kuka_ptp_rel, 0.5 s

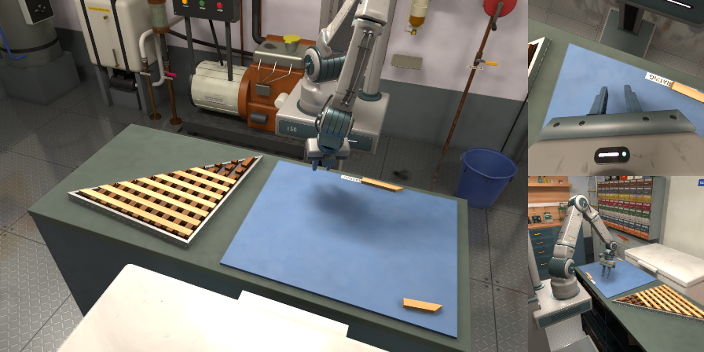R joints -43 32 -31 125 14 52 -23, 365 83 79, -37 -17 -92, -41 91 0, 30. Torso joints 513. Base. Camera 1286 243 791, -73 -27 -63, -35 94 0

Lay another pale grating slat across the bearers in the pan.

PTP_REL {A1 -9.53, A2 -1.23, A3 5.66, A4 -0.02, A5 -7.79, A6 -1.98, A7 -2.38}
